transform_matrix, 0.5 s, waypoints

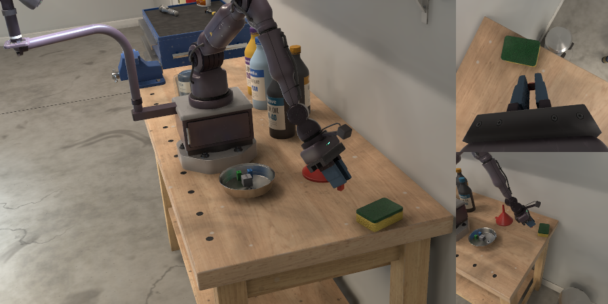R 451 205 101, 47 37 -80, 62 -78 0, 14. Camera 1616 -287 793, -88 18 -43, 24 97 -9
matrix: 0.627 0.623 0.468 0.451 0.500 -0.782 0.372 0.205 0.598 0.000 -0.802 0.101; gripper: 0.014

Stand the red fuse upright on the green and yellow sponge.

matrix: 0.694 0.492 0.526 0.506 0.392 -0.871 0.296 0.259 0.604 0.001 -0.797 0.085; gripper: 0.000
